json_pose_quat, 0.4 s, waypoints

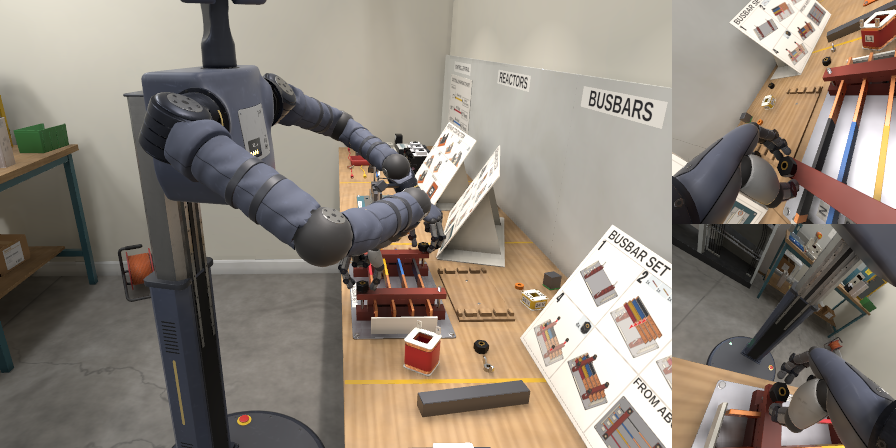R 364 -17 943, -1 0 -100, -100 8 1, 36, tips 15 22 124, 24 73 125, 7 73 125, -10 41 66, -21 39 59. L 479 241 941, -1 0 -100, -91 41 1, 36, tips 15 -21 125, 24 -72 125, 6 -72 125, -10 -40 66, -21 -39 59. Base. Camera 559 -986 1464, -24 90 -36, 97 25 -1
{"right": {"position": [0.364, -0.017, 0.943], "rotation": [0.001, 0.679, -0.734, -0.004], "gripper": 0.036, "thumb": [0.015, 0.022, 0.124], "index": [0.024, 0.073, 0.125], "middle": [0.007, 0.073, 0.125], "ring": [-0.010, 0.041, 0.066], "little": [-0.021, 0.039, 0.059]}, "left": {"position": [0.479, 0.241, 0.941], "rotation": [0.004, 0.544, -0.839, -0.001], "gripper": 0.036, "thumb": [0.015, -0.021, 0.125], "index": [0.024, -0.072, 0.125], "middle": [0.006, -0.072, 0.125], "ring": [-0.010, -0.040, 0.066], "little": [-0.021, -0.039, 0.059]}, "base": [0.000, 0.000, 0.000]}

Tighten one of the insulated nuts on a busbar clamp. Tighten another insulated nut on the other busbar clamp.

{"right": {"rotation": [0.004, 0.764, -0.646, 0.001], "middle": [0.006, 0.073, 0.125], "little": [-0.021, 0.039, 0.060]}, "left": {"position": [0.480, 0.241, 0.942], "rotation": [0.001, 0.760, -0.650, 0.003], "gripper": 0.035, "thumb": [0.016, -0.021, 0.125]}}
